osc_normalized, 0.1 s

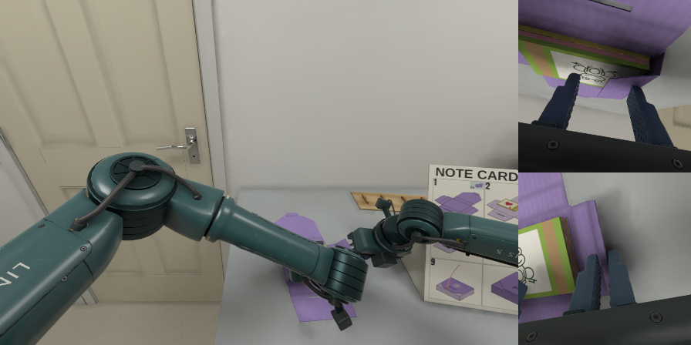R 477 -266 32, 41 19 -89, 2 -98 -20, 10. L 465 -133 43, 71 3 -71, -4 100 0, 50. Base. Camera 121 -6 457, 89 -5 -45, -6 -100 0

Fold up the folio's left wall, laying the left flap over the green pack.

[0.000, 0.000, 0.000, 0.000, 0.000, 0.000, 0.82, 0.000, 0.013, 0.014, 0.000, 0.000, 0.000, 0.08, 0.000, 0.000, 0.000]
